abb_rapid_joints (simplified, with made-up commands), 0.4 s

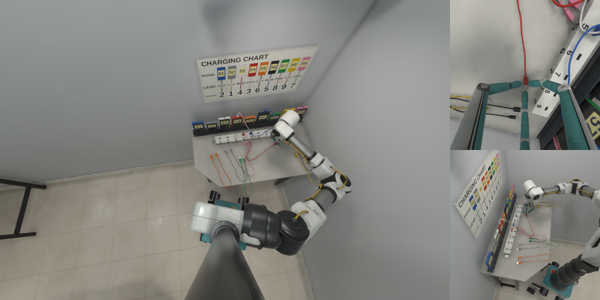R joints 53 46 -62 111 61 -100 44, 555 -245 59, 6 -8 -100, 98 20 4, 18, tips 0 -15 199, 14 8 200, -13 8 199. Torso joints 432. Base. Camera 38 2 1081, 35 8 -93, 20 -98 0
MoveAbsJ [53.4,46.2,-62.3,110.6,60.8,-99.6,44.3], v10, fine, tool0;
g_MoveTo 18.3;
Set_thumb [0.0,-15.3,199.3];
Set_index [13.7,8.0,199.6];
Set_middle [-13.5,7.6,199.3];
Set_torso [431.6];
Set_base [0.0,0.0,0.0];

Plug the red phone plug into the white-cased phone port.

MoveAbsJ [53.5,46.2,-62.3,110.1,60.4,-99.3,43.8], v20, fine, tool0;
g_MoveTo 18.7;
Set_thumb [0.0,-15.5,199.4];
Set_index [14.0,8.0,199.4];
Set_middle [-14.0,7.4,199.2];
Set_base [0.1,0.1,0.0];
